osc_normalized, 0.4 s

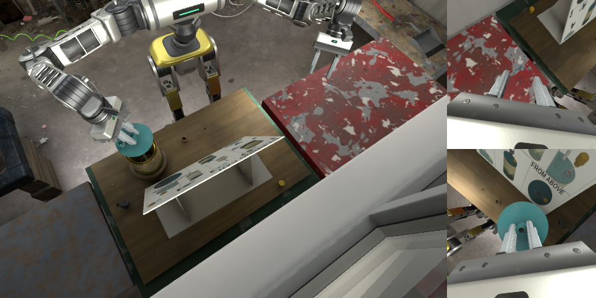R 468 -334 1136, 17 29 -94, 86 -52 0, 21. L 487 332 1106, 41 -40 -82, -71 -71 0, 50. Base. Camera 869 -260 1793, -35 21 -91, 44 90 3

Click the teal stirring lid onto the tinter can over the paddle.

[0.001, -0.012, -0.044, -0.009, 0.002, 0.073, 0.99, 0.000, 0.000, 0.000, 0.000, 0.000, 0.000, 0.09, 0.000, 0.000, 0.000]
